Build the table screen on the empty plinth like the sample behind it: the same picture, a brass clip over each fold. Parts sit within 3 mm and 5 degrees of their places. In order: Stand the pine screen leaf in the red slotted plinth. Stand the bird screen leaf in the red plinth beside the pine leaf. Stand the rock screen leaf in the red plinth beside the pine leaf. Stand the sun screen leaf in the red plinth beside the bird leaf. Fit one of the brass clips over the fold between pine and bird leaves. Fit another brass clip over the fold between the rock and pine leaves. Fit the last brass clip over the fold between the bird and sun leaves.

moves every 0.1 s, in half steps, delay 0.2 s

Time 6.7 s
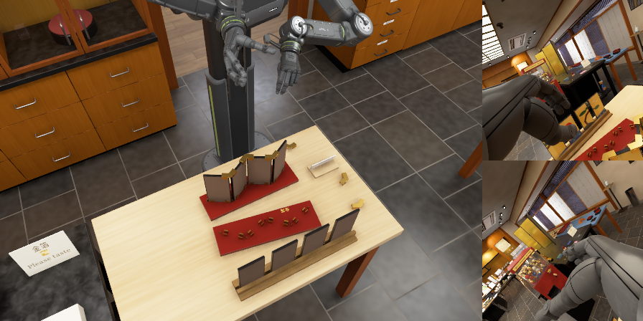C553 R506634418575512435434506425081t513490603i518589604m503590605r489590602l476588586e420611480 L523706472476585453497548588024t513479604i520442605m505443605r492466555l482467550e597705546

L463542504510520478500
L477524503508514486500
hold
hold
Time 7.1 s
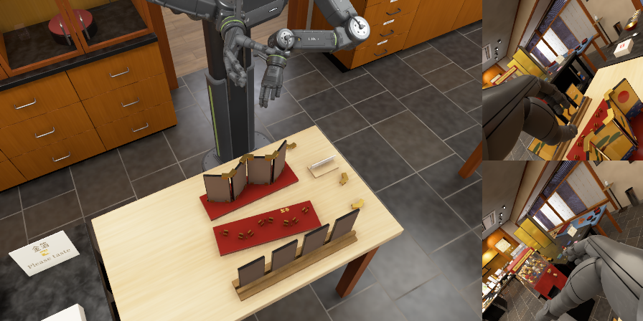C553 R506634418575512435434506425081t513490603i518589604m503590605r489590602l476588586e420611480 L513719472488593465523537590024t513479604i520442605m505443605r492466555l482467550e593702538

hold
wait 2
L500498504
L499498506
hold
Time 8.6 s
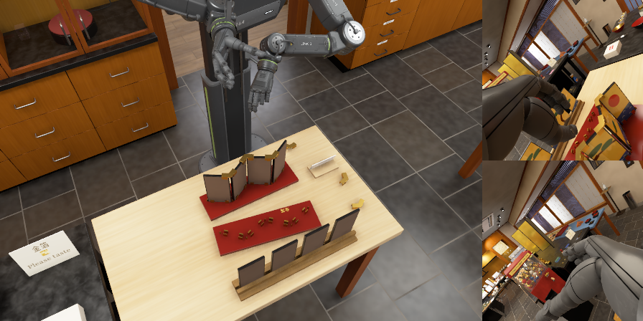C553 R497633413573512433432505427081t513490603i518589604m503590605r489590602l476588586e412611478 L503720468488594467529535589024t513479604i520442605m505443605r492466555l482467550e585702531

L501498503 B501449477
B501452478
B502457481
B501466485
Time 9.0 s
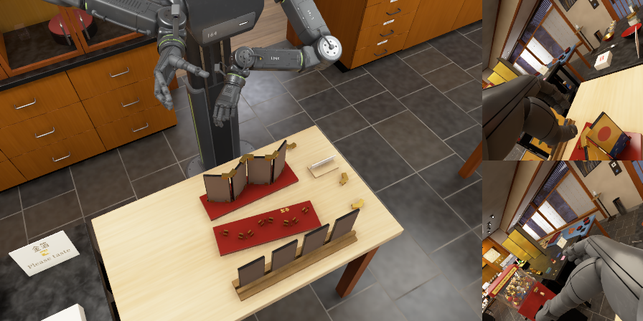C553 R465634400568512428427506432081t513490603i518589604m503590605r489590602l476588586e389611472 L476720454486594468535534587024t513479604i520442605m505443605r492466555l482467550e565701513

B501477489
B501489494
B504497497
B513500494
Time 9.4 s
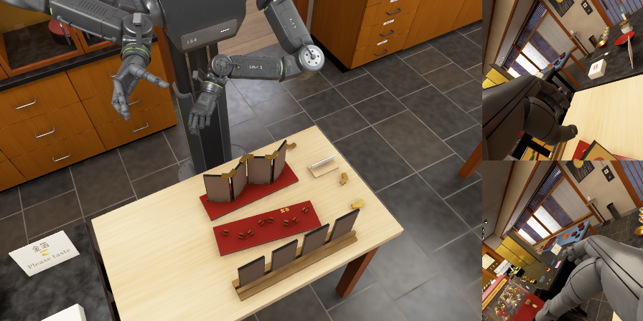C553 R447634394565512425424506435081t513490603i518589604m503590605r489590602l476588586e372611468 L460720447485594469539534585024t513479604i520442605m505443605r492466555l482467550e550701501

B525500488
B535498482
B542497478
B547497476
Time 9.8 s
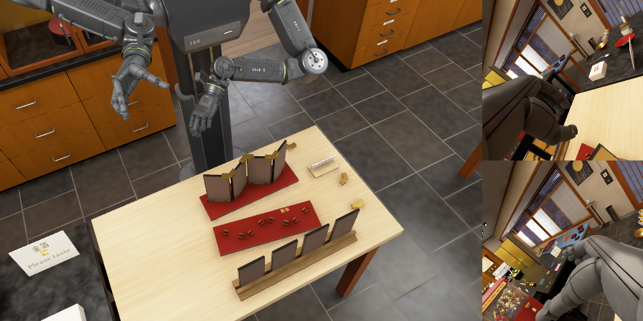C553 R448633390563512423423505437081t513490603i518589604m503590605r489590602l476588586e372611464 L462719443484594469541535584024t513479604i520442605m505443605r492466555l482467550e551701494

B548497476
B545497478
B539498481
B531499484
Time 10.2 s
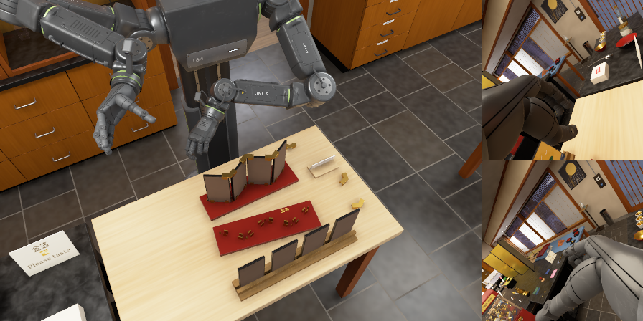C553 R443634368557512419418506443081t513490603i518589604m503590605r489590602l476588586e373611452 L461720421482594471547534581024t513479604i520442605m505443605r492466555l482467550e554701469

B521499489
B509499495
hold
hold
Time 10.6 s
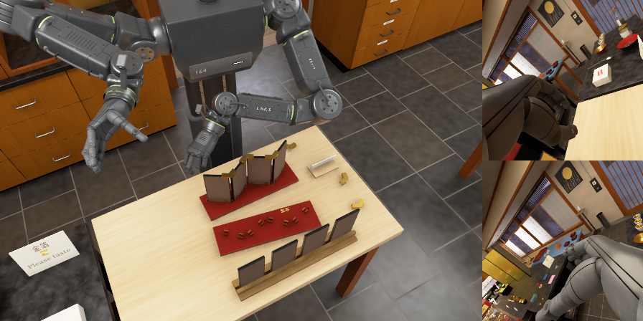C553 R440634359554512417416506446081t513490603i518589604m503590605r489590602l476588586e374611444 L460720410480594472551535579024t513479604i520442605m505443605r492466555l482467550e555702451

hold
hold
hold
hold
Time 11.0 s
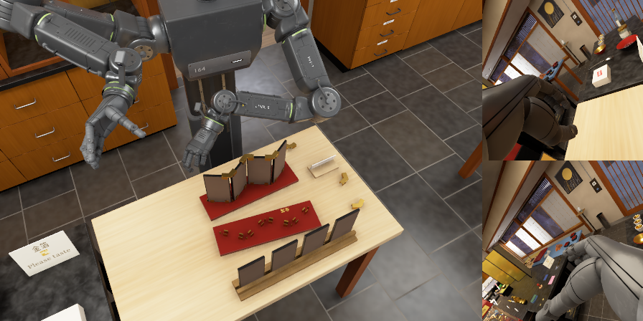C553 R439633361554512417416505446081t513490603i518589604m503590605r489590602l476588586e374611444 L460720412480594471551535579024t513479604i520442605m505443605r492466555l482467550e555702451

hold
hold
hold
hold
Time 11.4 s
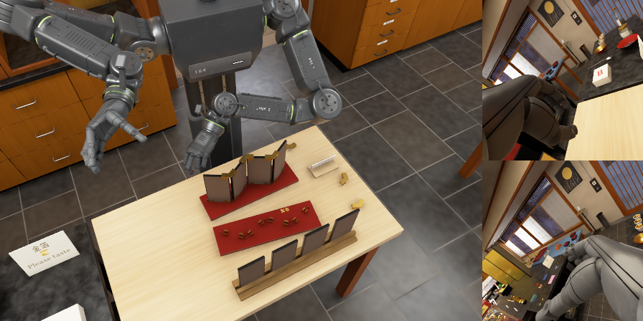C553 R440634359554512417416506446081t513490603i518589604m503590605r489590602l476588586e374611444 L460720410480594471550535579024t513479604i520442605m505443605r492466555l482467550e555701450

hold
hold
L516502500500496500500
L533504498501492498500
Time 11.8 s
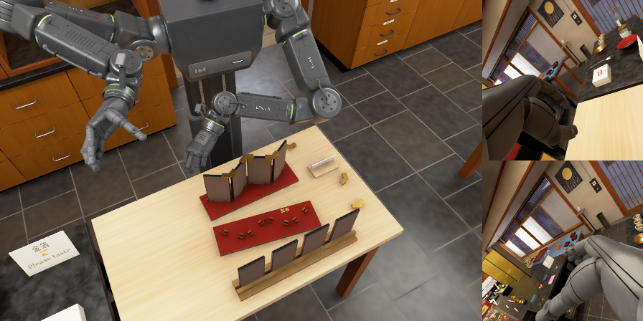C553 R440634360554512417416506446081t513490603i518589604m503590605r489590602l476588586e374611444 L460720411480594471551535579024t513479604i520442605m505443605r492466555l482467550e555701450

L559510492504486497500
L583514487505480496500
L606520484506474494500e564492536
L621524481507470492500e570488542
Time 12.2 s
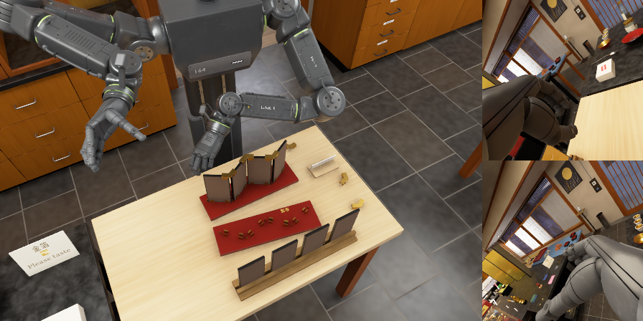C553 R440634360554512417416506446081t513490603i518589604m503590605r489590602l476588586e374611444 L467721409483594472546533582024t513479604i520442605m505443605r492466555l482467550e558702452

L627528478507468492500e570486547
L627528478505468491500e566486549
L627530478505466491500e562484549
L629530479506466490500
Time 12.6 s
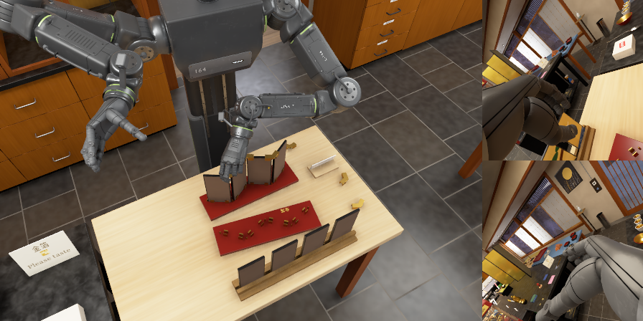C553 R440634360554512417416506446081t513490603i518589604m503590605r489590602l476588586e374611444 L488726406491596473532528590024t513479604i520442605m505443605r492466555l482467550e570700460

L629532479506466490500
L627534478504466489500
L627536478502466488500
L626536477503466486500e531486534
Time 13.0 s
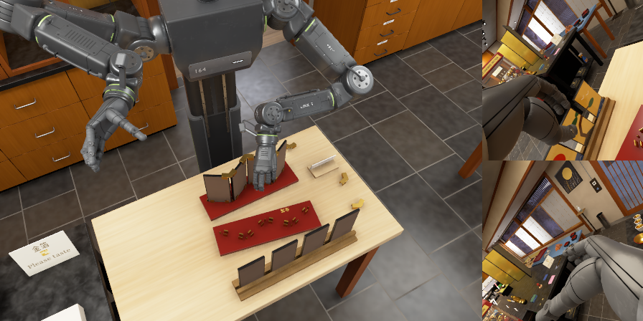C553 R440634360554512417416506446081t513490603i518589604m503590605r489590602l476588586e374611444 L511731402502597476514523596024t513479604i520442605m505443605r492466555l482467550e580697469

L625536479503466486500e527484529
L626536477503466486500e521486523
L625540479502466485500e516492521
L625542479500466484500e512496516
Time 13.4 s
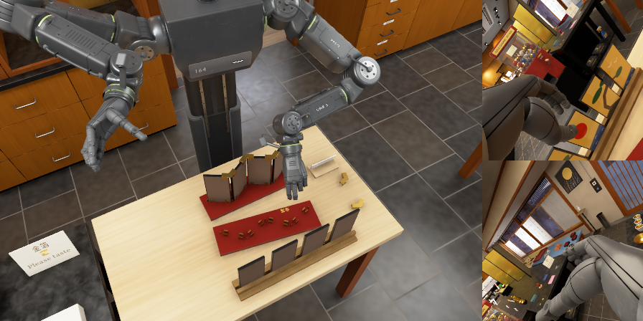C553 R440634360554512417416506446081t513490603i518589604m503590605r489590602l476588586e374611444 L534738398514597480496521598024t513479604i520442605m505443605r492466555l482467550e586695476

L623542478500468484500
L622542479500468484500
L612538481500470484500
L597534483498474483500
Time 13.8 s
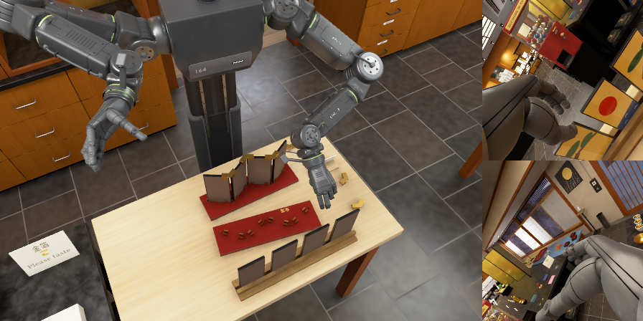C553 R440634360554512417416506446081t513490603i518589604m503590605r489590602l476588586e374611444 L556746394527595485478521595024t513479604i520442605m505443605r492466555l482467550e589694479

L571526487498480487500
L549518491499486490500
L525510496
hold
